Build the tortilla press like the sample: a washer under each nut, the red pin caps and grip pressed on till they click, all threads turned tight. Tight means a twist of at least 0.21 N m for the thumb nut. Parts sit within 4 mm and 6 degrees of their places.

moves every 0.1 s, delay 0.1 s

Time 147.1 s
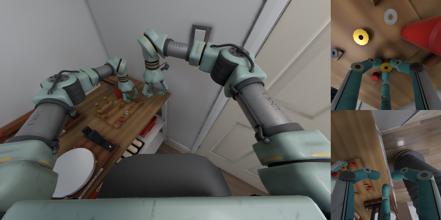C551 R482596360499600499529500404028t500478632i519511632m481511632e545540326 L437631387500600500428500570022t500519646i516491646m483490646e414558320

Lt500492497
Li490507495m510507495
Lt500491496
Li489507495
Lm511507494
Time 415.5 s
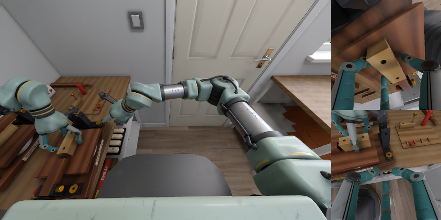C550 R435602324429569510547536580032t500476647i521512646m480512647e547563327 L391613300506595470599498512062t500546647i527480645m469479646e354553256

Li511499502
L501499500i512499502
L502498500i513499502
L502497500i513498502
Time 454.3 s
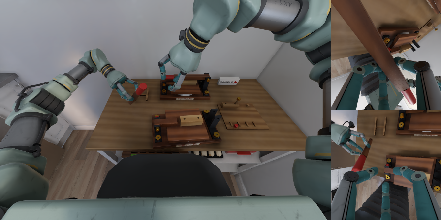C551 R504560336467592522585539464039t500472647i524514647m476514646e590519312 L457595352566563458563484576021t500529646i505488641m495488641e394566310

R571498480489509489500 L496489479528522504500
R566498482490508489500 L496490480527523504500
R563498483491508489500 L496490480525524504500
R561498483491508489500 L497490480524524505500
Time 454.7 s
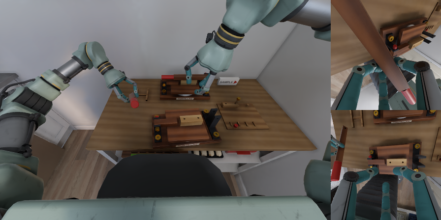C550 R527560331480597514584524452039t500472647i524514647m476514646e604516303 L455592346554577465579468552021t500529646i505488641m495488641e389561307

R560499483491508490500 L497490481522522505500
R560499483491508490500 L498493486516516503500
R559499483492508490500 L499495491509510502500
R553498485493507491500 L499497496
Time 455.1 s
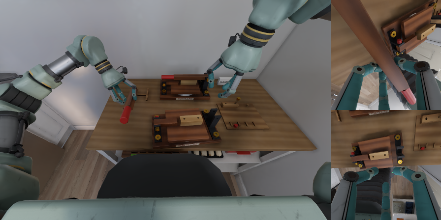C550 R546560326491599506582511443039t500472647i524514647m476514646e613515294 L454590341543586473590463525021t500529646i505488641m495488641e385557305

R544498488494506492500
R529498492
R515499495
R506499497499501498500
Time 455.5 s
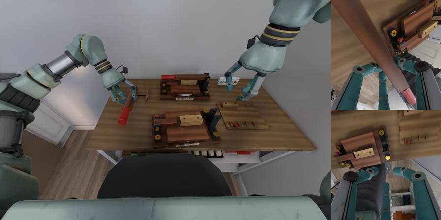C550 R559560323499600500578501438039t500472647i524514647m476514646e619515287 L454590341542587473591464522021t500529646i505488641m495488641e384556305

hold
hold
hold
hold
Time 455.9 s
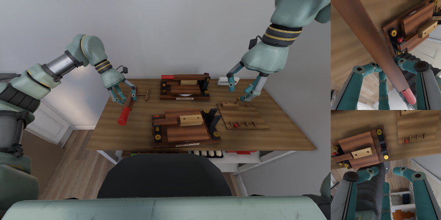C550 R560560322500600499578499438039t500472647i524514647m476514646e619515286 L454590341542587473590464522021t500529646i505488641m495488641e384556305

hold
hold
R499499498 L499499499
hold
hold
R499498499
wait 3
B500500497
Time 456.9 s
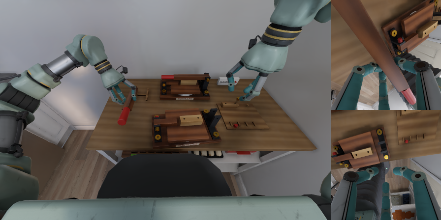C550 R560560322500600499578499438039t500472647i524514647m476514646e619514286 L453590341542587473590464522021t500529646i505488641m495488641e384556305

B500501490
B499503478
B499505466
R500499498 B499506455
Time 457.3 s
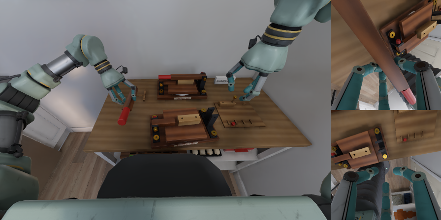C551 R560560322500600499578499438039t500472647i524514647m476514646e618514287 L453590341542587473590464522021t500529646i505488641m495488641e383556303

B499507445
B498508436
B498509429
B498510424
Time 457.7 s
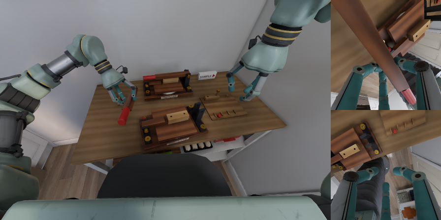C551 R560560322500600499578499437039t500472647i524514647m476514646e618514289 L453590341542587473590464522021t500529646i505488641m495488641e383556302

B498510420
B498510418
B498510418
B498511419
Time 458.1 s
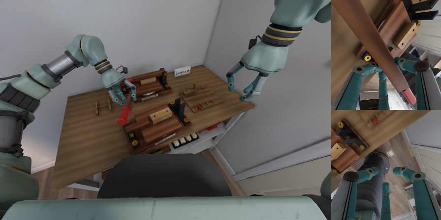C550 R560560322500600499578499437039t500472647i524514647m476514646e618515290 L453590341542587473590464522021t500529646i505488641m495488641e383556302

B498510423
B498509429
B498508436
B498507444
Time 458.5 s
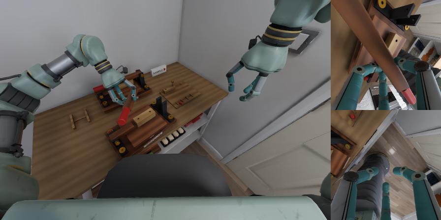C550 R560560322500600499578500437039t500472647i524514647m476514646e618515289 L453590341542587473590464522021t500529646i505488641m495488641e383556302

B499506453
B499505464
B499503476
B500501488
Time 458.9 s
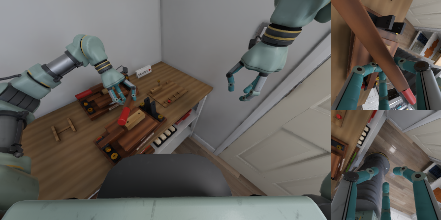C550 R560560322500600499578500437039t500472647i524514647m476514646e618515287 L453590341541587473591464522021t500529646i505488641m495488641e384556304

hold
hold
hold
hold
